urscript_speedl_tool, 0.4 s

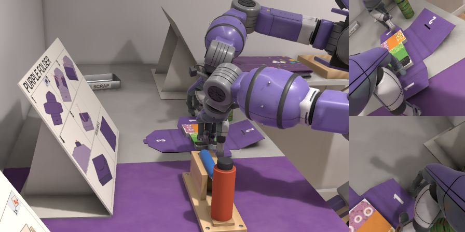R 83 470 1256, 6 99 -13, -42 14 90, 30, tips 16 16 107, 16 78 108, 6 44 75, -10 40 66. L 110 462 1005, 1 100 -7, 17 -7 -98, 48, tips 15 -4 124, 15 -90 125, 6 -44 74, -9 -40 66. Base. Camera 481, 1 35 94, 100 -3 0

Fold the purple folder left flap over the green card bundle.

speedl(in_tool([0.008, -0.019, 0.026, 0.02, 0.00, 0.00]), a=5) # right
rq_move(176) # right
set_thumb([0.000, 0.000, 0.000]) # right
set_index([0.000, 0.000, 0.000]) # right
set_middle([0.000, 0.000, 0.000]) # right
set_ring([0.000, 0.000, 0.000]) # right
speedl(in_tool([0.000, 0.000, 0.000, 0.00, 0.00, 0.00]), a=5) # left
rq_move(122) # left
set_thumb([0.000, 0.000, 0.000]) # left
set_index([0.000, 0.000, 0.000]) # left
set_middle([0.000, 0.000, 0.000]) # left
set_ring([0.000, 0.000, 0.000]) # left
set_base([0.000, 0.000, 0.000])
